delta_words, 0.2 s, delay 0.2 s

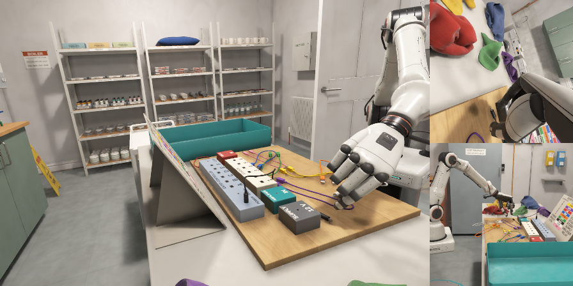R 294 314 503, -44 86 25, -61 -9 -79, 22, tips 22 33 177, 22 89 179, 9 62 106, -14 57 94, -31 55 84. Base. Camera 388, -2 29 96, 100 6 0

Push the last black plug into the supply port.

R down 4 tipaway 0 close 22t501519497i502484496m500500497r500501497l501501498
